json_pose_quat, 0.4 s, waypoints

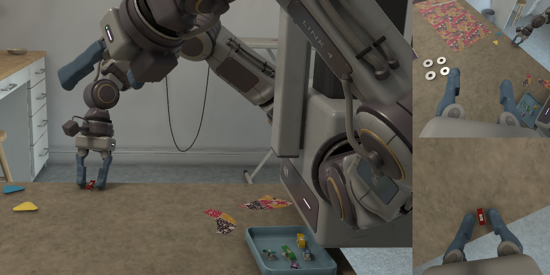R 455 -212 17, 9 34 -94, 97 -26 0, 24. L 372 276 310, 53 -57 -62, -77 -63 -8, 72. Base. Camera 308 877 405, -8 -96 -26, -100 7 3
{"right": {"position": [0.455, -0.212, 0.017], "rotation": [0.108, -0.780, -0.599, -0.141], "gripper": 0.024}, "left": {"position": [0.372, 0.276, 0.310], "rotation": [0.152, 0.806, -0.404, 0.406], "gripper": 0.072}, "base": [0.000, 0.000, 0.000]}

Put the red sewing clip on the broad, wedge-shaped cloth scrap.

{"right": {"gripper": 0.008}}
